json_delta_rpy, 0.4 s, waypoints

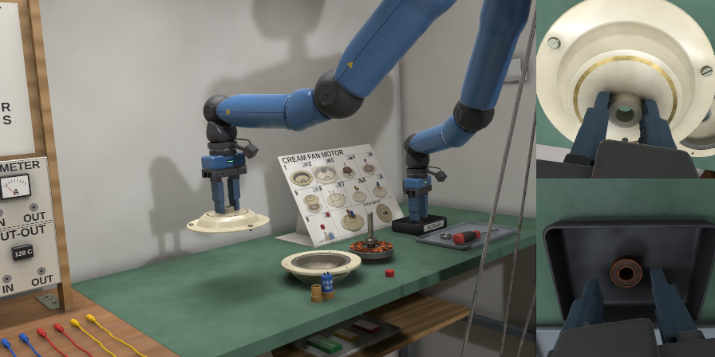R 417 -540 49, 0 0 -100, -17 -99 0, 48. L 654 150 200, 0 0 -100, -33 -95 0, 32. Base. Camera -133 1207 438, 53 -84 -14, -85 -53 -6

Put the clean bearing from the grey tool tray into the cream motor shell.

{"right": {"position": {"x": -62.3, "y": 56.5, "z": 28.6}, "rotation": {"roll": 0.2, "pitch": 0.1, "yaw": 0.0}}, "left": {"position": {"x": -0.7, "y": 0.3, "z": 2.0}, "rotation": {"roll": -0.1, "pitch": -0.2, "yaw": 0.0}, "grip": 0.00}}
